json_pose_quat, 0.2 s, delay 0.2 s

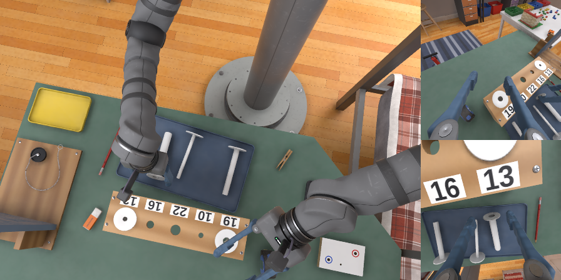R 548 -318 89, 13 -1 -99, -7 -100 0, 76. L 724 -84 258, 56 -53 -64, -71 -70 -4, 66. Camera 647 -154 979, -24 -3 -97, -16 99 1
{"right": {"position": [0.548, -0.318, 0.089], "rotation": [0.001, 0.997, -0.034, 0.063], "gripper": 0.076}, "left": {"position": [0.724, -0.084, 0.258], "rotation": [0.147, 0.833, -0.356, 0.398], "gripper": 0.066}}

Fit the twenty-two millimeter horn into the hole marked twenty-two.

{"right": {"position": [0.549, -0.318, 0.086], "rotation": [0.003, 0.998, -0.029, 0.061]}}
